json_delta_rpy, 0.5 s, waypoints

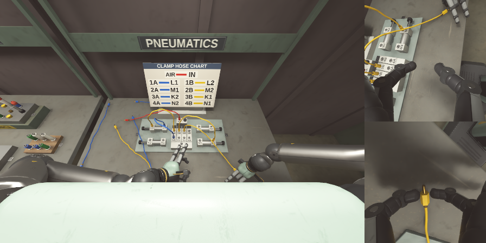R 258 -349 18, -4 5 -100, -63 77 7, 14, tips 0 -17 129, 23 101 131, 0 15 130, -23 103 129. L 251 -23 214, 35 -63 -69, -93 -13 -35, 30, tips 0 25 145, 23 -102 129, 0 -23 146, -23 -102 130. Base. Head 0 57. Camera 122 -2 818, 54 0 -84, 0 -100 0

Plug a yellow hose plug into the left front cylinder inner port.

{"right": {"position": {"x": 0.6, "y": 0.5, "z": -14.5}, "rotation": {"roll": 0.0, "pitch": -0.1, "yaw": 0.0}, "thumb": {"thumb_x": 0.0, "thumb_y": -0.1, "thumb_z": -0.4}, "index": {"index_x": 0.0, "index_y": 3.3, "index_z": -3.3}, "middle": {"middle_x": 0.0, "middle_y": 0.3, "middle_z": 0.1}, "ring": {"ring_x": 0.0, "ring_y": -0.3, "ring_z": -0.4}}, "left": {"position": {"x": 0.3, "y": 0.3, "z": -0.3}, "thumb": {"thumb_x": 0.0, "thumb_y": 0.1, "thumb_z": -0.1}, "index": {"index_x": 0.0, "index_y": 0.1, "index_z": -0.7}, "middle": {"middle_x": 0.0, "middle_y": -0.4, "middle_z": 0.1}, "ring": {"ring_x": 0.0, "ring_y": -1.2, "ring_z": -0.8}}, "base": {"forward": 0.0, "left": -0.1, "turn_left": 0.0}}
